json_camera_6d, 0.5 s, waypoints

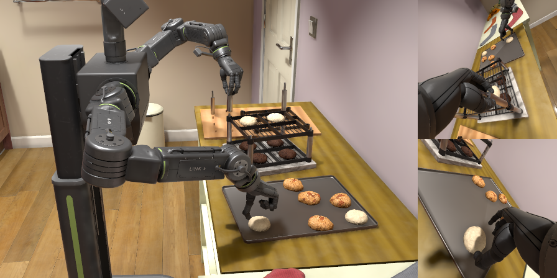R 133 191 1190, 1 92 39, 85 -21 48, 42, tips 12 2 99, 13 77 101, 6 37 62, -8 34 55, -18 33 50. L 70 -162 1570, 2 92 39, -61 -30 73, 10, tips 12 -27 104, 20 -50 105, 5 -51 105, -8 -36 48, -18 -35 43. Camera 1551, -1 -92 -39
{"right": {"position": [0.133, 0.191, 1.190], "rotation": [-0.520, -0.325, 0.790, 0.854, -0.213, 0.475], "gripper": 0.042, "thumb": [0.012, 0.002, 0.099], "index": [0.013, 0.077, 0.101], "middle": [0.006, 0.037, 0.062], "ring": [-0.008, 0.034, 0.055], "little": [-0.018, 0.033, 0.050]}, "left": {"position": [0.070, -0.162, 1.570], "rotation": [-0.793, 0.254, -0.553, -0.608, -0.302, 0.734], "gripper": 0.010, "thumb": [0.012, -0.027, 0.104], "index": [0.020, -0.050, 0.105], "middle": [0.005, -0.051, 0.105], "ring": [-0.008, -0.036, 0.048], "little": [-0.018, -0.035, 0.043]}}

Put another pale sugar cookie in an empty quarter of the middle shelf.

{"right": {"position": [0.133, 0.198, 1.193], "rotation": [-0.490, -0.341, 0.802, 0.872, -0.203, 0.446], "gripper": 0.042, "thumb": [0.012, 0.002, 0.099], "index": [0.013, 0.077, 0.101], "middle": [0.006, 0.037, 0.061], "ring": [-0.008, 0.034, 0.055], "little": [-0.017, 0.033, 0.050]}, "left": {"position": [0.071, -0.156, 1.573], "rotation": [-0.793, 0.254, -0.553, -0.608, -0.302, 0.734], "gripper": 0.000, "thumb": [0.013, -0.037, 0.102], "index": [0.019, -0.044, 0.104], "middle": [0.005, -0.047, 0.103], "ring": [-0.008, -0.036, 0.047], "little": [-0.018, -0.034, 0.044]}}
